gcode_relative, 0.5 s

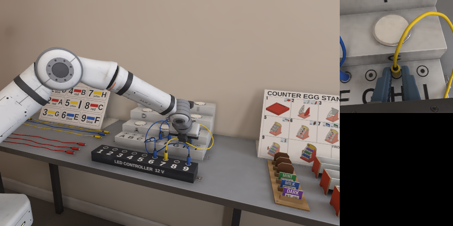R 694 416 60, 24 63 -74, 94 -35 0, 15. Base. Camera 584 -418 427, 4 96 -29, 100 -3 3

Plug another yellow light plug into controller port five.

G91 G1 X-2.7 Y-6.4 Z9.2 A0.0 B0.0 C0.0 S24.7
